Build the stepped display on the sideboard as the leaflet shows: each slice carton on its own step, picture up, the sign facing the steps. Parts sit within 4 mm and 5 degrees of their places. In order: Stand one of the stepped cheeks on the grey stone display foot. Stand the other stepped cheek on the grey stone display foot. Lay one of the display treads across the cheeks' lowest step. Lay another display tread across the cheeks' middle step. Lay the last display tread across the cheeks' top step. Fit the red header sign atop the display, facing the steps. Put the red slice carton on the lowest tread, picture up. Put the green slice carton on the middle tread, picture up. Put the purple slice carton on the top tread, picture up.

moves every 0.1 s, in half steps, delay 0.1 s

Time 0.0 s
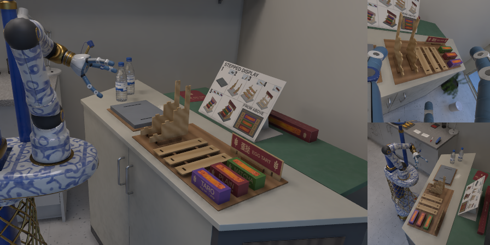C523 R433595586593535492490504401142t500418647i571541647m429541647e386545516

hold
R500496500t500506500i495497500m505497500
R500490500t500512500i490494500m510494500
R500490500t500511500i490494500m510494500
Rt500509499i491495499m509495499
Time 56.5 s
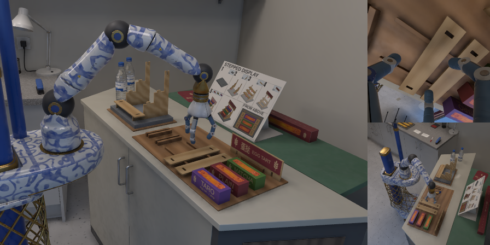C523 R524645562497600499559501419084t500440647i539523647m461523647e450548557

R509544490
R503538497
R500522500
hold
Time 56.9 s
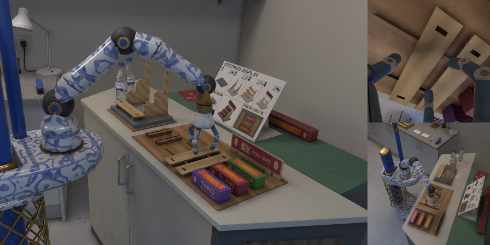C523 R526654560497600500556501417084t500440647i539523647m461523647e455553556

R500500500
hold
R500500500
hold
R493502496
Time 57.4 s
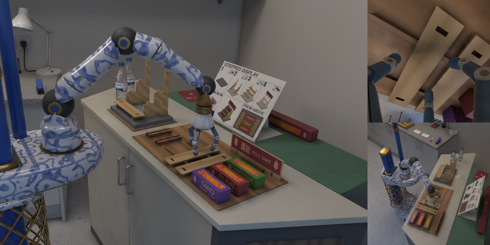C523 R526654560498600500556501417084t500440647i539523647m461523647e455553556

R484506491
R479512485500502500500
R477520485
R483526488
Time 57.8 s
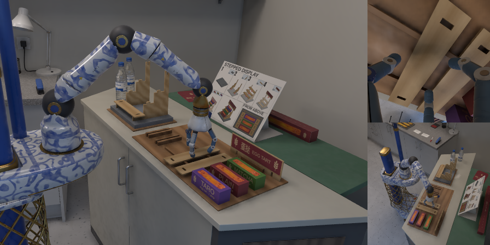C523 R523656558498600500555501417084t500440647i539523647m461523647e454552555

R489528495
R496522499
hold
hold
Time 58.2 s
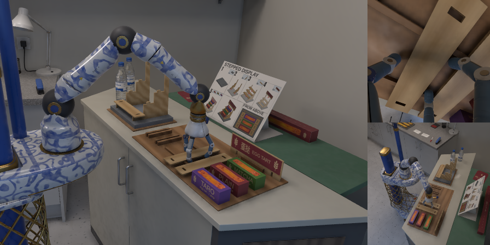C523 R521661557498600500555501417084t500440647i539523647m461523647e455552555

hold
Rt500515500i492495500m508495500
hold
hold
hold
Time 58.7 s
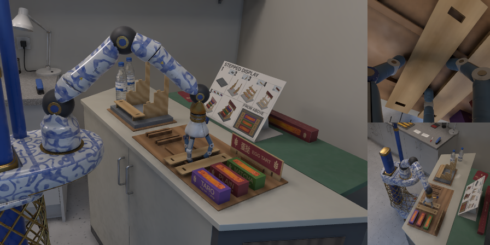C523 R521661557498600500555501417070t500451647i534520647m466520647e455552555

Rt500506499i496497500m504497499
Rt500509499i495495500m506495499
Rt500511498i494494499m507494498
Rt500513497i494493498m507493498
Rt500514497i495492497m506492498
Rt500515497i496491497m505491498
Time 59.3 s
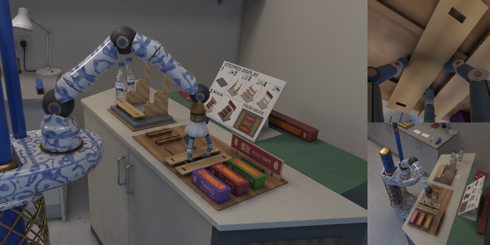C523 R521661557498600500555501417062t500454646i530519647m470519647e455552555

hold
hold
R498480499
R494460505500498500500
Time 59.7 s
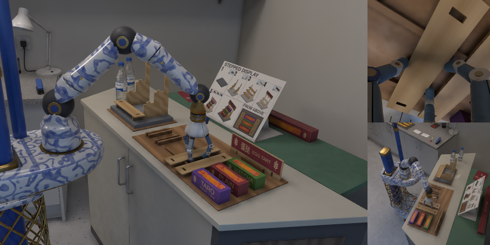C523 R521661557498600500555501417062t500454646i530519646m470519647e455552555

R477444527500486500500
R459440552500474500500
R446438567499468498500
R440440574497464497500
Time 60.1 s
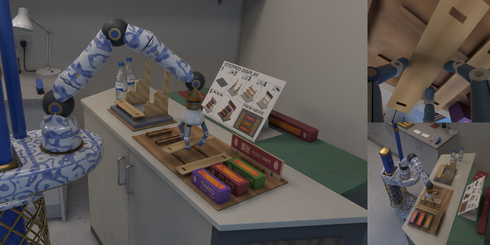C523 R515649564499600500565501424062t500454646i530519646m470519647e448546556

R437442575497464497500
R437446577496464499500
R436446579498464499500
R437448577499464498500
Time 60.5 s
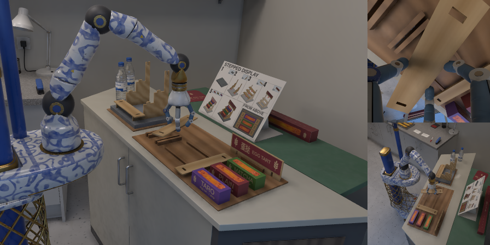C523 R502638579502600497583497444062t500454646i530519646m470519647e433537560

R437448577499464498500
R434448578499464498500
R437450577498464499500
R436452579500464500500
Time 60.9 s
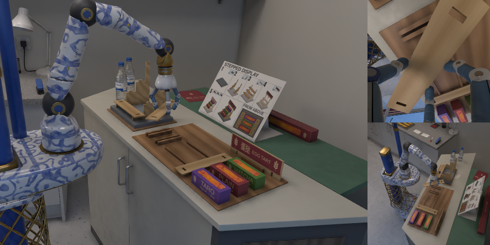C523 R489627595506600497594494467062t500454646i530519646m470519647e420532561

R435460583501462502500
R435468585501464502500
R439480590501464502500
R444494596501464504500
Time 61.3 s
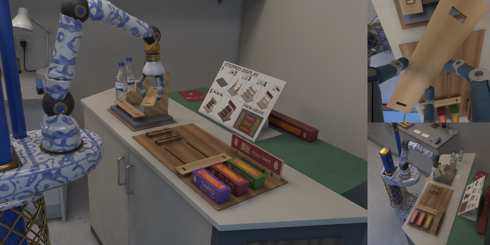C523 R475619612506600499600494493062t500454646i530519646m470519647e413530562

R449506598498464506500
R453514601498462506500e534516533
R453520601501462504500
R458524598501464504500
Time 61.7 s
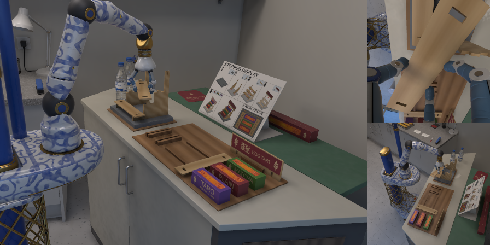C523 R464621632503600498598498520062t500454646i530519646m470519647e417532568

R460526597501466504500
R463530593501466504500
R470532585499468502500
R477532575500472500500
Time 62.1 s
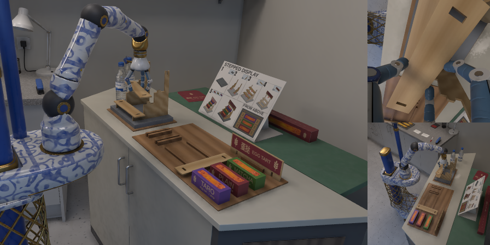C523 R456627652500600498590501544062t500454646i530519646m470519647e424538579

R492532554502482501500
R505530533502490501500
R512526516502496501500
R514520510
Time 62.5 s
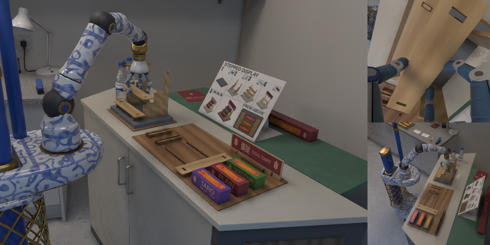C523 R454633662500600498584502555062t500454646i530519646m470519647e429544589

R509512505
hold
hold
hold
R500502500
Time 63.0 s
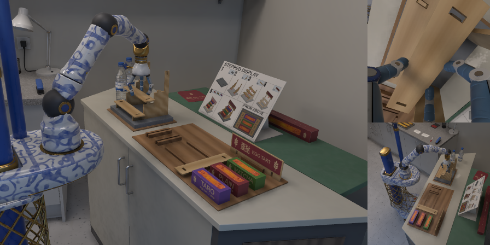C523 R456635663500600498584501555062t500454646i530519646m470519647e431546591

R504506501501500498500
R504508501
R502508501
R502508501
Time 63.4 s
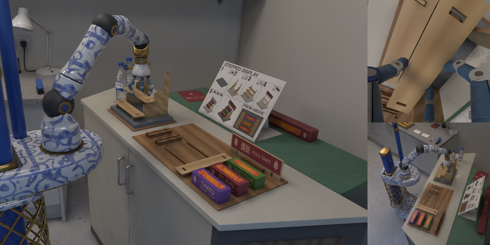C523 R456637663501600498584500555062t500454646i530519646m470519647e431546591

R500506500
R500504500
R500504500
R500506500
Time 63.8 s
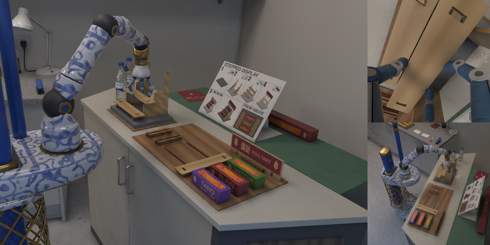C523 R456638663501600498584500555062t500454646i530519646m470519647e431547591

R500508500
R500508500
R501506498
R501504498
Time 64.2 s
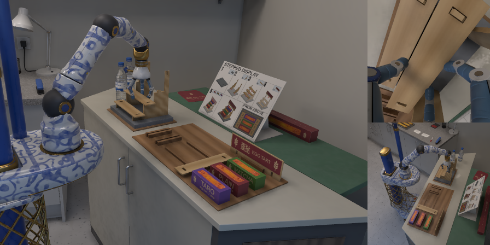C523 R456640663501600498584500555062t500454646i530519646m470519647e432547592

hold
hold
Rt500481500i513507500m488507500
Rt500473498i514508500m486508500
Rt500472497i514509500m486508500
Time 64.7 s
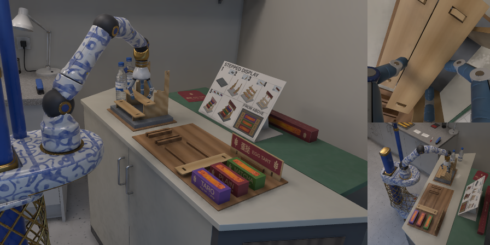C523 R456640663500600498584501555072t500448647i535520646m467521647e432547592

R500500500498500499500t500488498i506504499m493504499
Rt500506501i499499500m501499500
Rt500512502i496496500m504497500
Rt500510502i495496501m504496501
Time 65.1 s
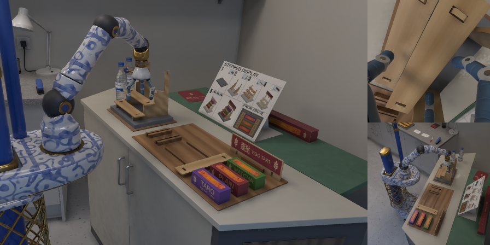C523 R456641663501600497584501555096t500432645i543526646m458526646e432548592

Rt500505501m502497500
Rm501498500
hold
hold
R502478501
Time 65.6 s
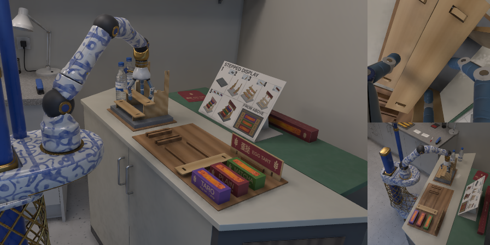C523 R456640663501600497584501555084t500440647i539523647m461523647e432548592

R504456499500502500500
R508432480500512500500
R513418458501522498500
R520416435501528498500
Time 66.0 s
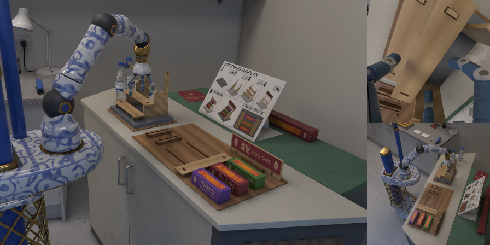C523 R457635663501600498584501554084t500440647i539523647m461523647e430545590

R526426420499530498500
R537440411499532496500
R546454405497532495500
R552472403497532495500
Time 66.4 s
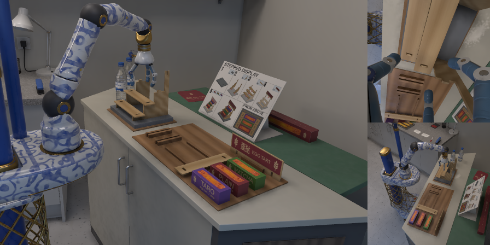C523 R463617646503600498594498533084t500440647i539523647m461522647e423537578

R559490403495532494500
R564504405495532494500
R566514407497532495500
R568522408497532495500
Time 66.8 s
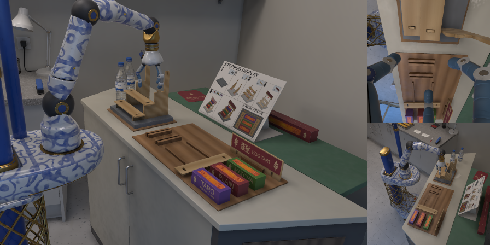C523 R474613629506600496599495513084t500440647i539523647m461522647e419533569

R567528410497532495500
R567534412497532497500
R567534412498532499500e532508485
R565534411500532500500e537510482
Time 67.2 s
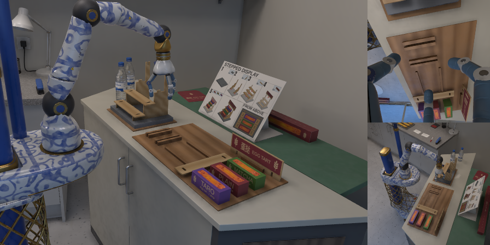C523 R490619608507599493599492487084t500440647i539523647m461522647e422533566

R565532409500534500500
R563532410502534501500
R565532409504532501500
R565534409505532504500
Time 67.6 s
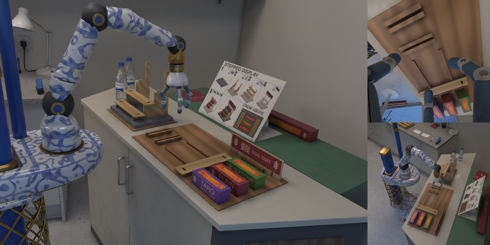C523 R503626589504600492593493463084t500440647i539523647m461522647e431536563

R566534407505532504500
R565534409506532502500
R565534409506532502500
R565534409506534502500
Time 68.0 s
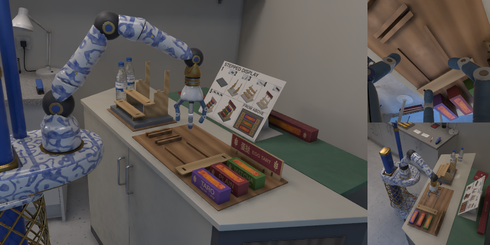C523 R517634571500600495582498442084t500440647i539523647m461522647e442542558

R565536411504532499500
R562538412502532499500
R559540417502530499500
R543546440502524499500
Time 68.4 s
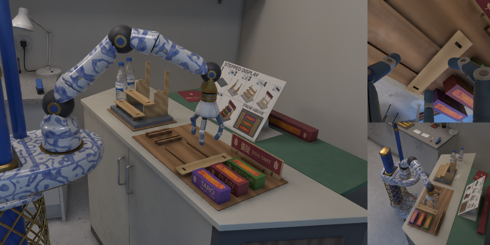C523 R531641552497600499565501424084t500440647i539523647m461522647e455553552

R526550464501514498500
R510548486
R503540497
R500524500
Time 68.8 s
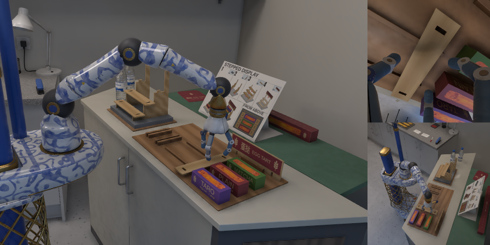C523 R537651544497600500556502417084t500440647i539523647m461522647e462561548

hold
R499500502500502500500
hold
R500500500500500500500
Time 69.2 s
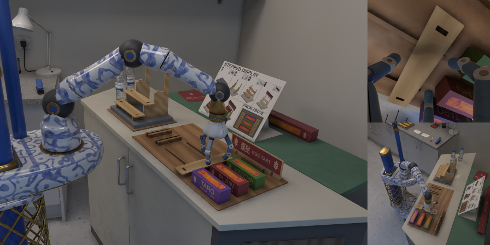C523 R537654544498600500556501417084t500440647i539523647m461522647e463562549

R499500498
R490502493
R481508488
R477516487
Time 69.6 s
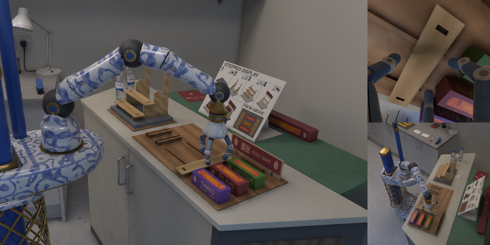C523 R537655543498600500556501417084t500440647i539523647m461522647e463561548

R479524487e494494486
R486528492
R493524496
R498514499
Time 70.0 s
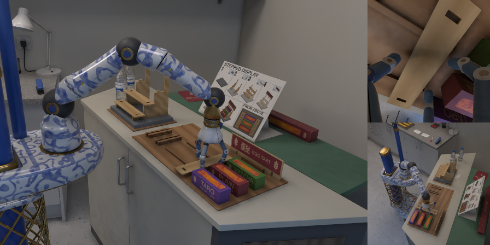C523 R532659541498600500556501417084t500440647i539523647m461522647e461560546

hold
R501500498
hold
R500500500t500513500i492495500m508495500
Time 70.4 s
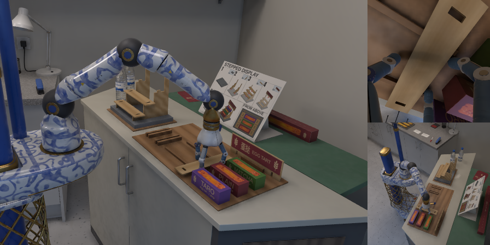C523 R532661540498600500556501417084t500440647i539523647m461522647e462560546

Rt500515500
Rt500513500
hold
Rt500507499i497498499m504498499
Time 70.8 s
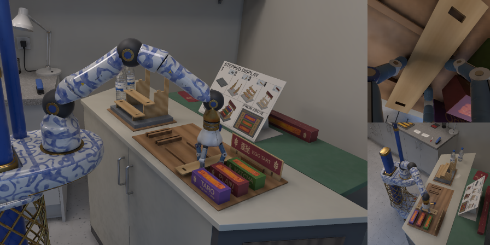C523 R532661540498600500556501417067t500451647i532519647m467519647e462561546

Rt500510499i497497499m505497499
Rt500512498i496496498m506496499
Rt500513498i496494498m506494499
Rt500514498i496492498m506492499
Ri496490498m505490498
hold
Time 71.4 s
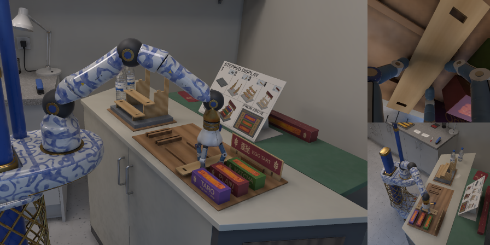C523 R532661540498600500556501417063t500455647i531520646m470520647e462561546

hold
R500480500
R494460505
R477448528
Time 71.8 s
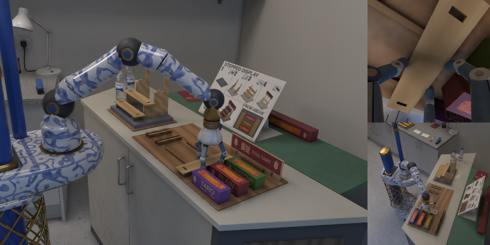C523 R532659540498600500556501417063t500454647i532519646m470520647e461560546

R459446552498498501500
R445448571497488503500
R439450576497478503500
R436452579494472505500
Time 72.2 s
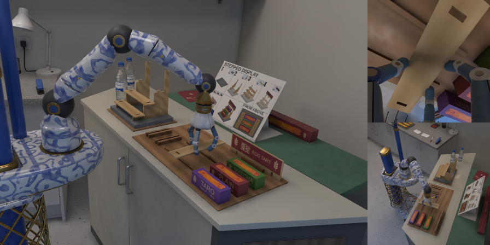C523 R525649549497600499558500419063t500454647i532519646m470519647e453551551

R436452581494468505500
R435454583493466504500
R436454579493466504500
R436456581493466504500
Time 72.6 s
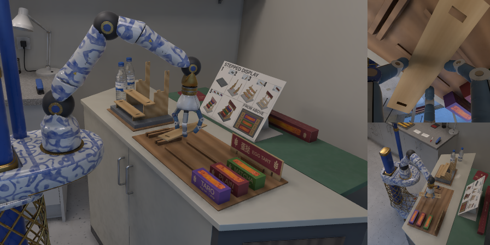C523 R510638567497600493577498436063t500454647i532519646m470519647e441541558

R435456583493466504500
R435456583493466504500
R438456581494466505500
R438456581497466503500
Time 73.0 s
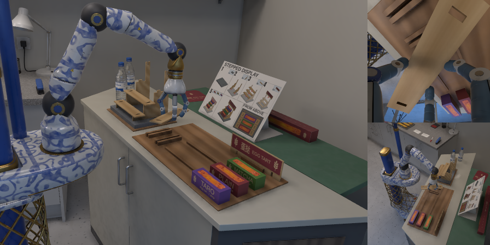C523 R498630582498599487589496454063t500454647i532519646m470519647e429536562

R440456582498466501500
R438458586499466502500
R440464588501466502500
R444470588504466501500
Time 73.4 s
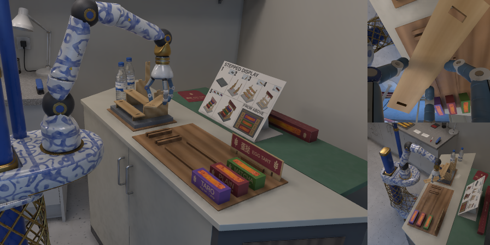C523 R483620601501599485598496481063t500454647i532519646m470519647e421533564

R447474591506466502500
R452478596507468504500
R457484600507466504500
R465490602507466504500
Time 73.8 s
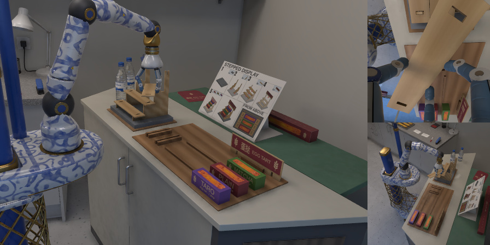C523 R472615620502599489600498505063t500454647i532519646m470519647e418532568

R471494604509468505500e533518535
R478500606509468505500
R485504606507468504500
R486508607507466504500
